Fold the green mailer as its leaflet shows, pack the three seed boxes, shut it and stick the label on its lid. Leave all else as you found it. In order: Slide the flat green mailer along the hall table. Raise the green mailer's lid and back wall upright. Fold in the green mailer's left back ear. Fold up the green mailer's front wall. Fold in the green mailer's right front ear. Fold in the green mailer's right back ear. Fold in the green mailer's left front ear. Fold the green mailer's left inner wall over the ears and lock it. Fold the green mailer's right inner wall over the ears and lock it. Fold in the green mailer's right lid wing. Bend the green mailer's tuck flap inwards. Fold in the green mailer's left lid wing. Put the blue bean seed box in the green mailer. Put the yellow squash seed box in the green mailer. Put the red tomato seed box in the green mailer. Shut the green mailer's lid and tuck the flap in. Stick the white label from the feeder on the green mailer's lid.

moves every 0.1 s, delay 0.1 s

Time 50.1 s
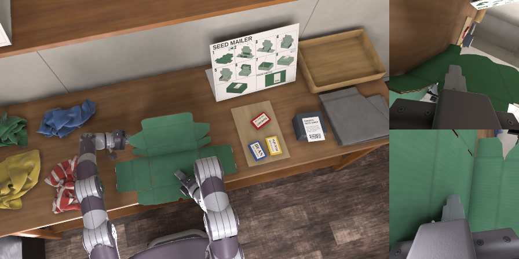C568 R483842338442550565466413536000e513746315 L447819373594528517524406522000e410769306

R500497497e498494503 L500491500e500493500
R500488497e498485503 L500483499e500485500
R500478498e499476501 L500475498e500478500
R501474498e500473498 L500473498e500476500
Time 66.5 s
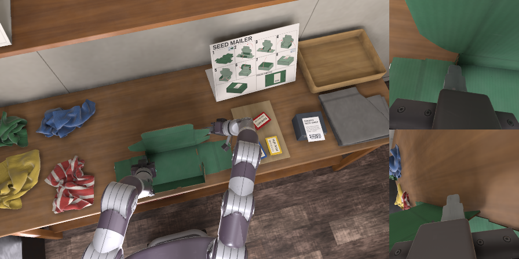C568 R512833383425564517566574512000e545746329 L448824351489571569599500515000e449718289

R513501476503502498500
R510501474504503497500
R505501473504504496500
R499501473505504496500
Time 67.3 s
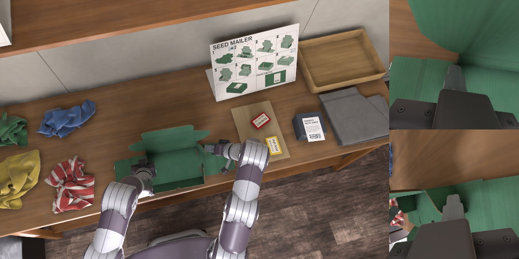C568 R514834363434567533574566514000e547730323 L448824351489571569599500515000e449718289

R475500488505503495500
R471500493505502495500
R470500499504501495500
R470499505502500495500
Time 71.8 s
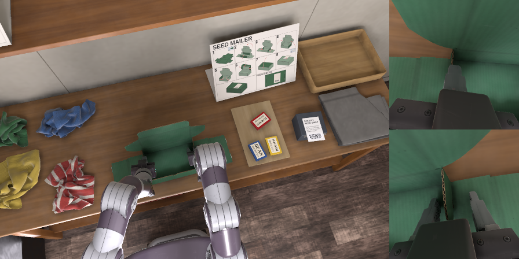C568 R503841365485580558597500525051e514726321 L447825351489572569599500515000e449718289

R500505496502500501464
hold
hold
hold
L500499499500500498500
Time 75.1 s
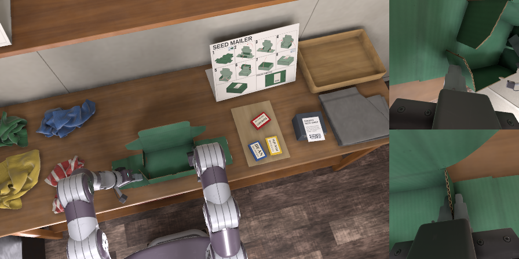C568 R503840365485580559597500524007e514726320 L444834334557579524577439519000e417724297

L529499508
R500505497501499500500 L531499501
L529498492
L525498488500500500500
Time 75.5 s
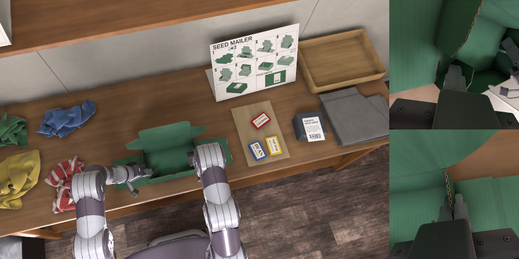C568 R503840365485580559597500524007e514726320 L456834338557579524577439519000e425724299

L512499495
L500498506
L496489507
L498479503
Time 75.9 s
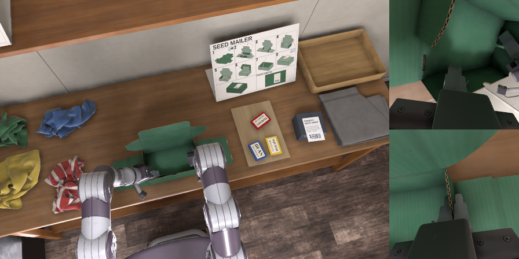C568 R503840365485580559597500525007e514726320 L461833337557579524577439519000e430723299

L500473500
L497473497501500500500
L479475488504497499500
R501505497501500501500 L459479477507494497500
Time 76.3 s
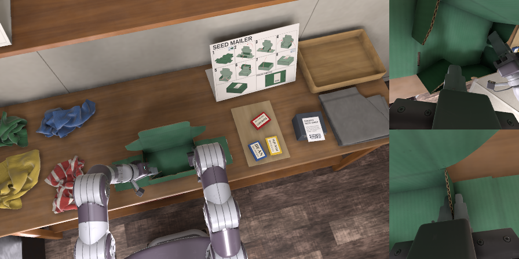C568 R503840365485580559597500525007e514726320 L460823337557579525577439518000e429715295

R501503497500500503500 L447485471509492496500
R501501497500500505500 L444493472510491496500
R501499497500500506500 L444505475511490496500
R501497498500500506500 L445516477513489496500
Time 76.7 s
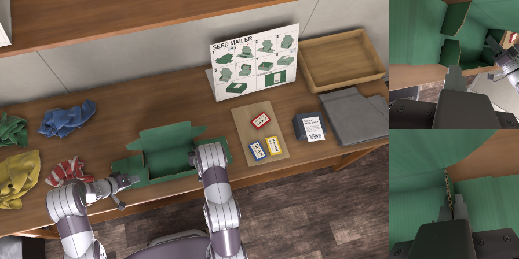C568 R503840365482579558597503525007e515726321 L440817327557572541572433518000e413709285

R501495499499500506500 L445523478513489496500
R501495499499500506500 L447528480513489496500
R501496499 L461540487510491497500
R501498500500500502500 L477548494506493499500
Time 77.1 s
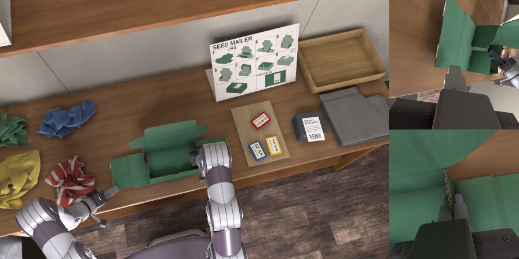C568 R504839364476578557596511525007e518725321 L417825318553559561565425516000e390723277

L490534498503496500500
L497513499
R501499499
hold
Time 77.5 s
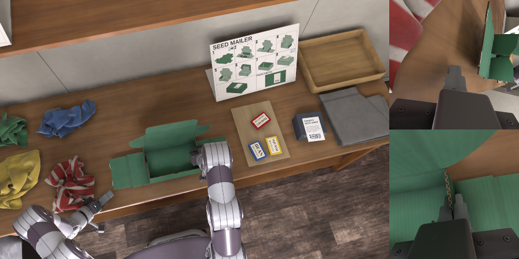C568 R503839365475578557596513525007e519725321 L410839317550554568562423515000e382739276

hold
hold
hold
hold
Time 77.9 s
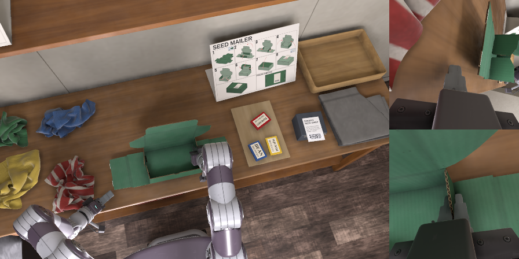C568 R504839365475578557596513525007e519725321 L410839317550554568563423515000e382739276

L506500508
L512500517
L515500521
L515497521499501500500
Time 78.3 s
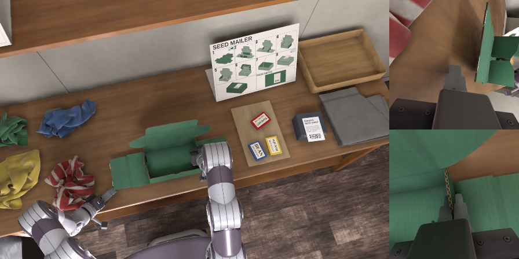C568 R504839365475578557596513525007e519725321 L413839321550554568563423515000e385739279

R500501499500500498500 L513486520496504499500
R500503499501500496500 L511476519493508499500
R499504498502500495500 L510472520492511498500
R499504498502499494500 L509473524491512498513
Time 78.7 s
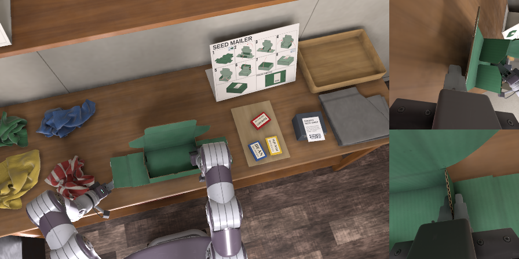C568 R504840365477579557597510524007e518725321 L418834329554557562563424516000e392733285

R500505499502499493500 L508474525492511497500
R500506499502499494500 L509475525493509496532
R499507498502499495500 L512481521497506493500
R500508497 L516487517500504489522
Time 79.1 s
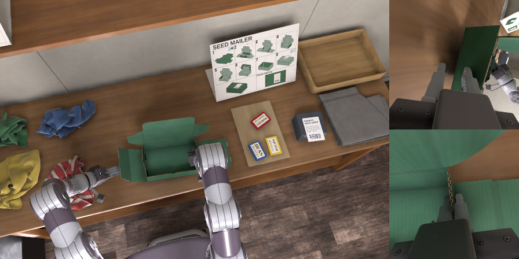C568 R503840365483579559597504524008e515726321 L422823339565561545562423515032e398725289

L518494512503501486500
L520497508504499486511
L523500506504497490500
L528502506503496494508
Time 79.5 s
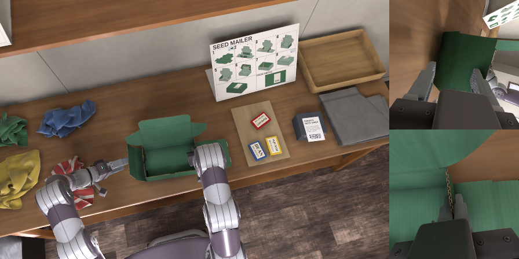C568 R503840365485579559597501524007e514725320 L429819345577546545546412511064e399730293

L533505507502496499500
L533505507502496502500
L528504507502494505500
L523503505502493508496
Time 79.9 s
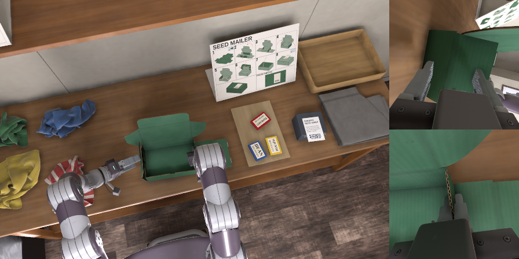C568 R504840365486579559597500524007e514726320 L441821348575542551543410510072e405732296

L519504503502492514500
L514505502502492520495
L510506501501492523500
L507506501501493524495
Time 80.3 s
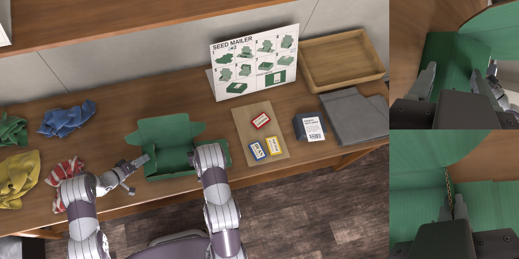C568 R503840365485579559597500524007e514726320 L448822350558554561560421514063e417726296

L506506501502493524500
L504506500502494524493
L503507500503494524500
L504509500504495524493
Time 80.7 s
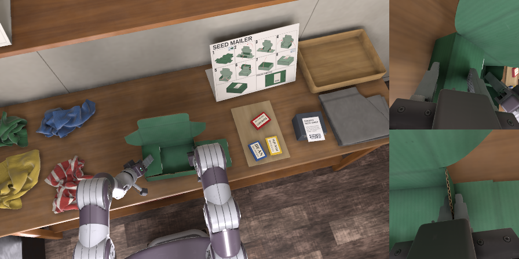C568 R503840365485579559597500524007e514726320 L449825350530568567581445519051e431720294

L502511499502496524500
L501514500498498524490
L498518500493500522500
L498522500490501519500
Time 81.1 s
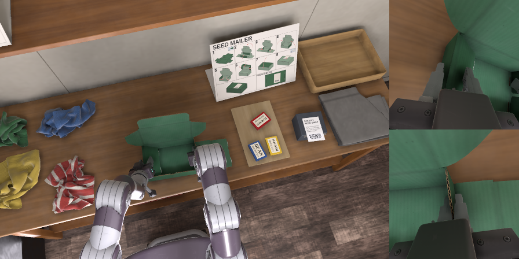C568 R504840365485579559597500524007e514726320 L449828350504571570593472522036e444720292

L495520501490501518500
L493513501492501518496
L493506500495500512500
L494502498498499504467
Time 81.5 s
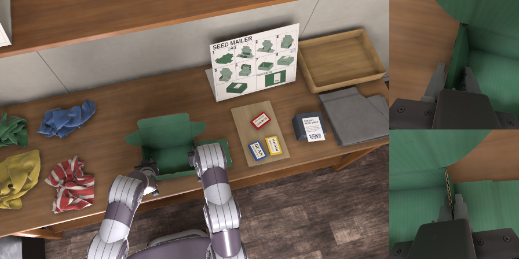C568 R504840365485579559597500524007e514725320 L448835351485578560597501523033e452724295

L494502498499499501500
hold
hold
hold
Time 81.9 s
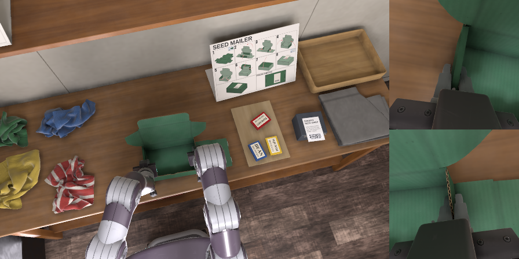C568 R504840365485579559597500524007e514726320 L447835350486578560598502521014e451724295

hold
L499504502499497503496
hold
L499504502
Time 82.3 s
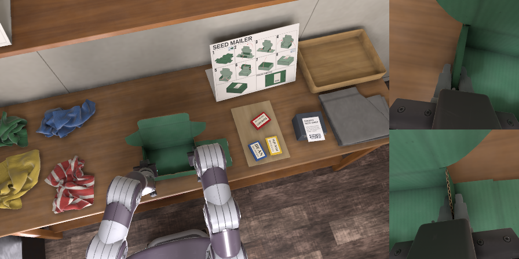C568 R504840365486579559597500524007e514726320 L447835350484579560598504520015e451724295

L499506502
L500509502
L500512502
L500514502
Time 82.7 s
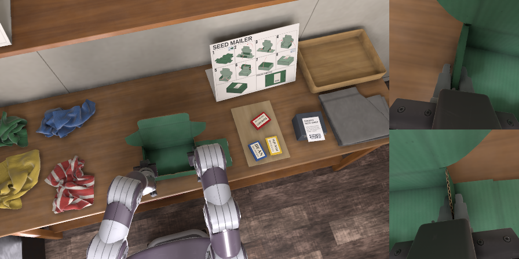C568 R504840365486579559597500524007e514726320 L447835350484579559598504521016e451724295

L500513502
hold
hold
hold
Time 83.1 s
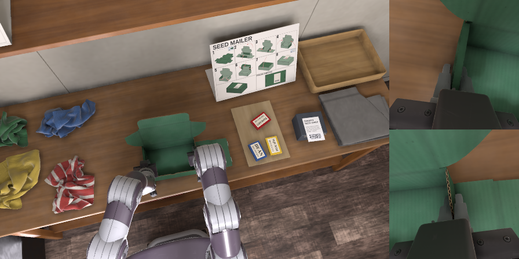C568 R504840365486579559597500524007e514726320 L447837350484579559598504520015e451726296

L500511501
L500513501
hold
L499512501501497502510
L499511501501497502507
